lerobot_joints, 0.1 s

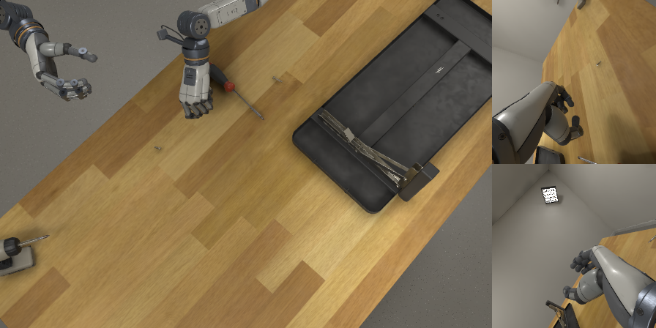R joints 56 53 -53 129 -159 33 -36, 466 -1 397, 22 98 0, 98 -22 0, 40, tips 15 19 124, 21 74 125, 4 75 126, -12 75 122, -28 77 109. L joints 14 49 -32 131 19 -79 17, 407 195 88, 16 32 -93, -89 45 0, 11, tips 17 -29 107, 18 -65 108, 7 -44 74, -10 -40 66, -21 -39 59. Torso joints 689. Camera 956 315 1205, -33 -2 -94, 4 100 -3
{"right_j1.pos": 56.3, "right_j2.pos": 53.0, "right_j3.pos": -53.4, "right_j4.pos": 129.4, "right_j5.pos": -159.2, "right_j6.pos": 33.0, "right_j7.pos": -35.9, "right_grip.pos": 42, "right_thumb_x.pos": 15.1, "right_thumb_y.pos": 19.4, "right_thumb_z.pos": 124.4, "right_index_x.pos": 20.8, "right_index_y.pos": 74.3, "right_index_z.pos": 125.1, "right_middle_x.pos": 4.0, "right_middle_y.pos": 74.7, "right_middle_z.pos": 125.7, "right_ring_x.pos": -12.2, "right_ring_y.pos": 75.0, "right_ring_z.pos": 121.7, "right_little_x.pos": -27.6, "right_little_y.pos": 76.8, "right_little_z.pos": 109.3, "left_j1.pos": 13.7, "left_j2.pos": 49.1, "left_j3.pos": -31.7, "left_j4.pos": 131.4, "left_j5.pos": 19.3, "left_j6.pos": -79.0, "left_j7.pos": 17.0, "left_grip.pos": 11, "left_thumb_x.pos": 17.4, "left_thumb_y.pos": -28.9, "left_thumb_z.pos": 106.6, "left_index_x.pos": 17.6, "left_index_y.pos": -65.1, "left_index_z.pos": 107.7, "left_middle_x.pos": 6.6, "left_middle_y.pos": -43.8, "left_middle_z.pos": 73.9, "left_ring_x.pos": -9.7, "left_ring_y.pos": -39.9, "left_ring_z.pos": 65.8, "left_little_x.pos": -21.1, "left_little_y.pos": -39.3, "left_little_z.pos": 59.4, "t1.pos": 688.7}

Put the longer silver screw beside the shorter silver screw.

{"right_j1.pos": 56.2, "right_j2.pos": 53.0, "right_j3.pos": -53.4, "right_j4.pos": 129.4, "right_j5.pos": -159.3, "right_j6.pos": 33.0, "right_j7.pos": -35.9, "right_grip.pos": 42, "right_thumb_x.pos": 15.2, "right_thumb_y.pos": 19.1, "right_thumb_z.pos": 124.4, "right_index_x.pos": 21.3, "right_index_y.pos": 74.3, "right_index_z.pos": 125.2, "right_middle_x.pos": 3.3, "right_middle_y.pos": 74.4, "right_middle_z.pos": 125.3, "right_ring_x.pos": -12.3, "right_ring_y.pos": 75.3, "right_ring_z.pos": 121.6, "right_little_x.pos": -27.5, "right_little_y.pos": 77.5, "right_little_z.pos": 109.3, "left_j1.pos": 0.9, "left_j2.pos": 65.0, "left_j3.pos": -19.7, "left_j4.pos": 133.9, "left_j5.pos": 32.1, "left_j6.pos": -65.2, "left_j7.pos": 19.6, "left_grip.pos": 11, "left_thumb_x.pos": 17.4, "left_thumb_y.pos": -29.0, "left_thumb_z.pos": 106.6, "left_index_x.pos": 17.6, "left_index_y.pos": -65.0, "left_index_z.pos": 107.6, "left_middle_x.pos": 6.5, "left_middle_y.pos": -43.5, "left_middle_z.pos": 73.6, "left_ring_x.pos": -9.8, "left_ring_y.pos": -39.8, "left_ring_z.pos": 65.2, "left_little_x.pos": -21.1, "left_little_y.pos": -39.5, "left_little_z.pos": 59.7, "t1.pos": 689.1}
